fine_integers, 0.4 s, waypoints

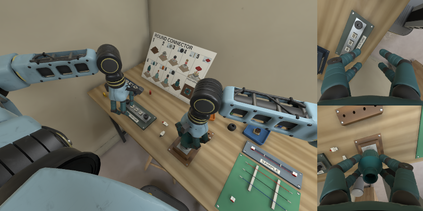R 355 27 925, 0 0 -100, -49 -87 0, 36, tips 19 -26 130, 19 27 131, -19 26 131, -19 -26 131. L 347 313 950, 0 0 -100, -96 -29 0, 40, tips 18 28 131, 19 -28 131, -19 -28 131, -19 28 131. Base. Camera 122 37 1354, 57 29 -77, 45 -89 0
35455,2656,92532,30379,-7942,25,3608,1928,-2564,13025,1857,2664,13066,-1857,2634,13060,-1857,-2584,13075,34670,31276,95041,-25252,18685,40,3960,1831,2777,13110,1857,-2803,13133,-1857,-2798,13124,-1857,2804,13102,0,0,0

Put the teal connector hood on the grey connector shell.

35483,2648,91313,30380,-7936,29,2051,1884,-1323,12712,1857,343,12351,-1857,426,12357,-1857,-452,12371,34683,31282,95036,-25253,18685,35,3920,1831,2762,13108,1857,-2798,13132,-1857,-2794,13123,-1857,2795,13100,-4,-5,-2
